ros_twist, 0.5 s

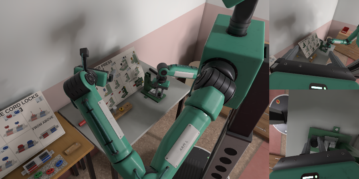R 386 -172 35, -1 12 -99, 100 8 0, 24. L 500 331 569, 26 -88 -39, -97 -24 -10, 110. Base. Camera 96 883 1081, 30 -67 -68, -91 -42 1

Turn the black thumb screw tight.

right_twist: {linear: {x: 0.008, y: -0.003, z: 0.000}, angular: {x: -0.01, y: 0.02, z: -1.65}}
right_gripper: {position: 0.015}
left_twist: {linear: {x: 0.000, y: 0.001, z: 0.000}, angular: {x: 0.00, y: 0.00, z: 0.00}}
left_gripper: {position: 0.110}
cmd_vel: {linear: {x: 0.000, y: 0.000}, angular: {z: 0.000}}
